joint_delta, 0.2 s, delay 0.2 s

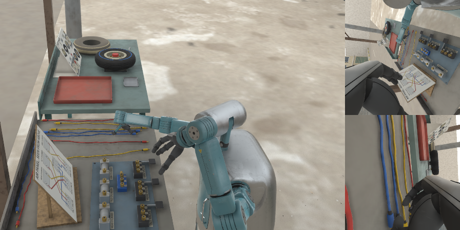R joints 61 56 -37 42 12 -85 39, 421 -743 873, -55 -19 -81, 33 -95 0, 14, tips 17 27 106, 17 67 108, 6 43 74. L joints 149 54 -70 83 125 -102 -49, 387 276 1392, 58 5 -81, 0 100 6, 96, tips 15 12 123, 21 -106 124, 4 -106 125. Torso joints 263. Base. Camera 544 1312 2153, -16 -86 -49, -99 14 7

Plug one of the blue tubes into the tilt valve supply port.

R495499502493500505505496t500503499i500497499m500500500 B500500500
